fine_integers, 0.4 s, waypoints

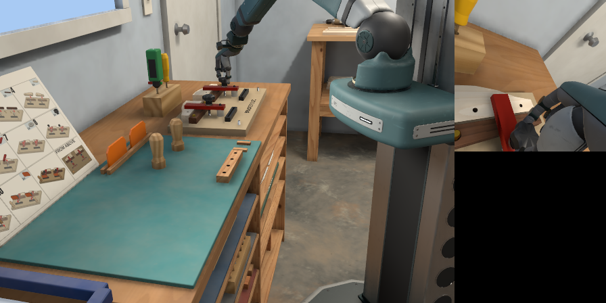R 248 -713 890, 1 -1 -100, 20 -98 1, 18, tips 11 24 125, 20 70 125, 6 44 70. Base. Camera 671 857 1284, -24 -89 -39, -96 27 -3
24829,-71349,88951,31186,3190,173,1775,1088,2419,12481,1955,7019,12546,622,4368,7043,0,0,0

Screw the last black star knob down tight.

24829,-71306,89034,31200,3204,199,2384,1764,2026,12391,1394,7626,12545,620,4368,7011,6,11,0
